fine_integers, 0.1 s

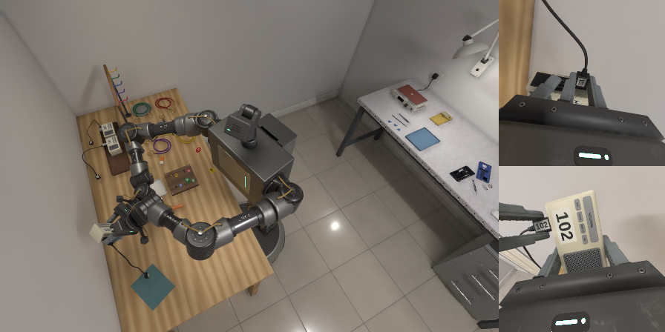R 677 -171 312, 96 19 -22, 17 -98 -9, 70. L 690 -109 363, 82 -22 -53, 55 3 84, 22. Base. Camera 535 501 1450, -39 -40 -83, -74 67 3
67732,-17143,31244,-23249,-1186,-18342,6982,69029,-10903,36294,16321,14851,6597,2191,0,0,0

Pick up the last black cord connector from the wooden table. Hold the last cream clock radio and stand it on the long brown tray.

67599,-16892,31403,-23160,-1385,-18371,5981,68966,-11100,36291,16330,14807,6547,0,27,1,-3
